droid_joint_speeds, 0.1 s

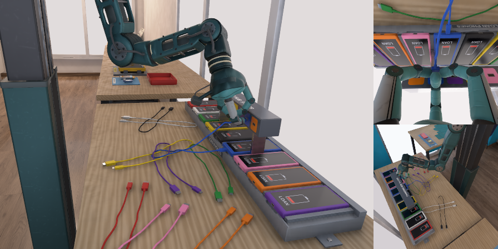R joints 37 9 101 -23 -86 -87, 438 -270 149, 51 -2 -86, 48 83 27, 14, tips 0 -17 137, 15 9 137, 10 -6 119. Torso joints 825. Base. Camera 61 -925 412, 29 89 -36, 95 -30 4

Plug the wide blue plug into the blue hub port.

[-0.01, 0.01, -0.02, -0.01, 0.00, 0.01, 1.00, 0.000, 0.000, 0.000, 0.000, 0.000, 0.000, 0.000, 0.000, 0.000, 0.000, 0.000, 0.000, 0.00]
